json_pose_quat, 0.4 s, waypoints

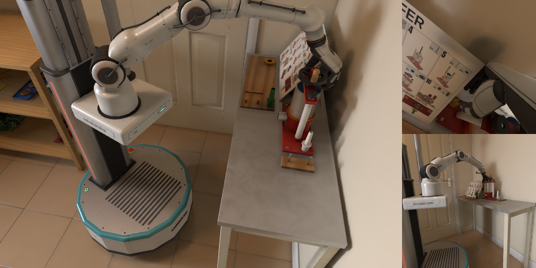R 662 538 889, -16 -7 -98, 90 41 -18, 35, tips 21 38 177, 34 95 178, 9 95 178, -14 57 94, -30 55 84. Base. Camera 827 -538 1594, -40 58 -71, 83 56 -1
{"arm": {"position": [0.662, 0.538, 0.889], "rotation": [0.048, -0.540, -0.837, 0.074], "gripper": 0.035, "thumb": [0.021, 0.038, 0.177], "index": [0.034, 0.095, 0.178], "middle": [0.009, 0.095, 0.178], "ring": [-0.014, 0.057, 0.094], "little": [-0.030, 0.055, 0.084]}, "base": [0.000, 0.000, 0.000]}

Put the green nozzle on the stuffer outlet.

{"arm": {"position": [0.638, 0.522, 1.049], "rotation": [-0.010, -0.541, -0.835, 0.103], "gripper": 0.036, "thumb": [0.022, 0.038, 0.177], "ring": [-0.014, 0.057, 0.093], "little": [-0.030, 0.056, 0.084]}}
